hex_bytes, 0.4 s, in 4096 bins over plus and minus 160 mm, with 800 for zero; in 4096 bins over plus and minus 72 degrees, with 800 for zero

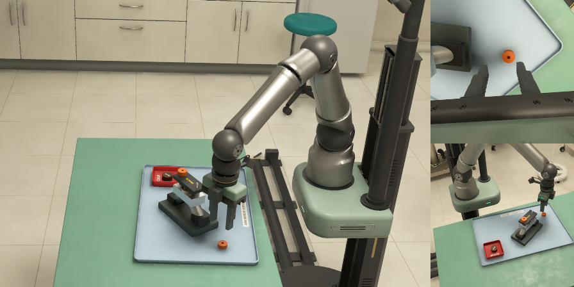R 79 1021 1486, 0 100 1, 76 1 -65, 44. Camera 1106, 3 47 88, 100 -6 0

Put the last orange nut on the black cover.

7E088B9127F98056A39A6
